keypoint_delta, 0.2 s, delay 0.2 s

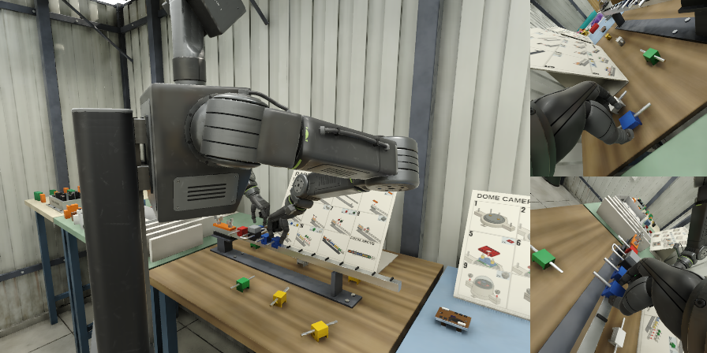R 38 348 885, 1 100 3, -76 -2 65, 6, tips 13 29 103, 12 58 104, 6 37 53, -9 36 47, -18 35 43. L -26 409 1240, 0 100 0, -73 0 69, 27, tips 12 -12 104, 12 -66 105, 5 -36 62, -8 -34 55, -18 -32 50. Base. Camera 454, 0 17 99, 100 1 0

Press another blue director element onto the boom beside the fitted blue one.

R500495502495499503504499495t507538475i510456473m500500500r500499500l500500500 L500500501497500503503500497t500500500i500501500m500500500r500500499l500500500 B500500500
